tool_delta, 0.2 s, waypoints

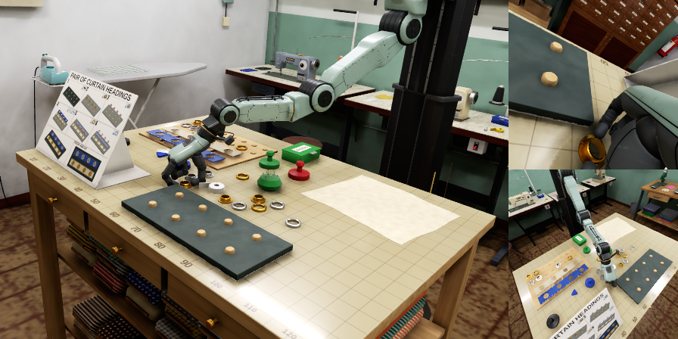R -172 597 1297, 0 100 0, -94 0 -35, 22, tips 23 28 129, 23 84 130, 8 54 76, -14 52 67. Base. Camera 595, 3 37 93, 100 -7 0

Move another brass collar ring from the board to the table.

R500499502500500500497t501501499i499499500m500500500r500500500 B500500500
